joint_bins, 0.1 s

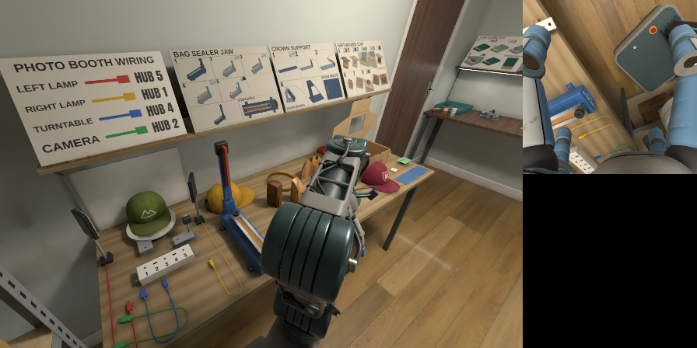R joints 85 -5 -26 123 0 83 -168, 113 -370 257, 0 0 -100, 2 100 0, 160, tips 0 -93 158, 93 0 158, 0 93 158, -93 0 158. Torso joints 536. Base. Head -52 33. Camera -6 93 748, 51 -66 -55, -79 -61 0

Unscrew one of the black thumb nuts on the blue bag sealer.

117 131 126 134 127 123 159 229 128 130 128 126 128 128 128 126 128 130 128 128 128 128 128 128 128 128
